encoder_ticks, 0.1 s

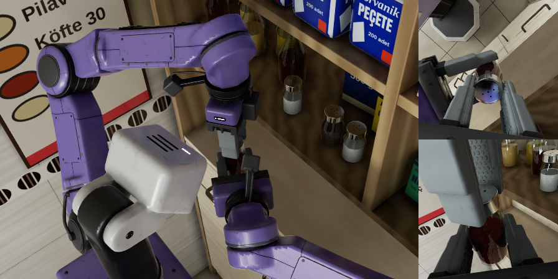R joints 100 20 109 134 -115 -72 -89, 322 159 49, 48 84 -26, 87 -50 0, 41. L joints 159 43 72 105 94 137 136, 319 154 106, 0 0 -100, 82 57 0, 34. Torso joints 845. Camera -2 -329 777, 33 58 -75, 80 -59 -10
3190,2279,3286,3569,744,1231,1030,41,3853,2539,2868,3247,3114,3606,3598,34,845

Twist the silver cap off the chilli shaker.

3190,2279,3286,3568,745,1231,1030,31,3862,2533,2860,3237,3117,3610,3816,0,845
